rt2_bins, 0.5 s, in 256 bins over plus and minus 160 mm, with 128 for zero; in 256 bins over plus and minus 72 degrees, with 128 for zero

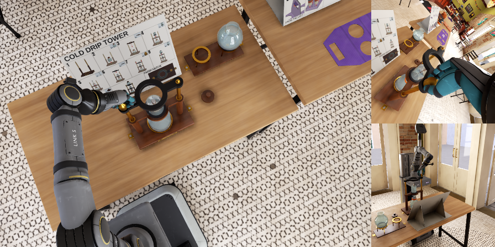R 461 -186 375, 1 0 -100, -12 -99 0, 17, tips 13 25 104, 17 54 106, 3 55 105. Base. Camera 134 -228 1210, 21 -12 -97, -48 -88 0

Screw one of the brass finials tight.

0 128 127 127 128 128 66 248 127 128 129 128 128 128 128 128 128 128 128 128
